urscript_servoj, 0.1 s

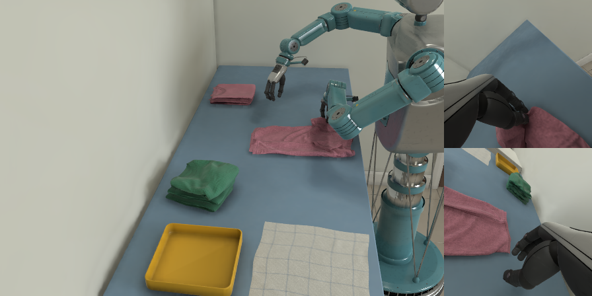R joints 97 46 -109 87 106 -35 -23, 555 -196 132, 0 1 -100, 59 81 0, 30, tips 15 24 124, 21 69 125, 4 69 125. L joints 55 -1 -87 91 37 -56 19, 328 -186 37, 1 -4 -100, -28 96 -4, 0, tips 15 -40 125, 22 -52 126, 2 -48 125. Torso joints 327. Base. Camera 429 1620 966, 17 -84 -52, -98 -18 -4
servoj([1.6847, 0.8064, -1.9110, 1.5176, 1.8475, -0.6159, -0.3956]) # right
rq_move(176) # right
set_thumb([0.015, 0.024, 0.124]) # right
set_index([0.021, 0.069, 0.125]) # right
set_middle([0.004, 0.069, 0.125]) # right
servoj([0.9596, -0.0224, -1.5160, 1.5827, 0.6390, -0.9762, 0.3328]) # left
rq_move(255) # left
set_thumb([0.015, -0.040, 0.125]) # left
set_index([0.022, -0.052, 0.126]) # left
set_middle([0.002, -0.048, 0.125]) # left
set_torso([0.327])
set_base([0.000, 0.000, 0.0000])

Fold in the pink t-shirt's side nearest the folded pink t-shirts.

servoj([1.6851, 0.8058, -1.9116, 1.5180, 1.8464, -0.6157, -0.3940]) # right
servoj([0.9566, 0.0302, -1.4948, 1.6731, 0.6142, -0.9663, 0.3509]) # left
set_thumb([0.020, -0.077, 0.105]) # left
set_index([0.019, -0.027, 0.113]) # left
set_middle([0.005, -0.037, 0.119]) # left
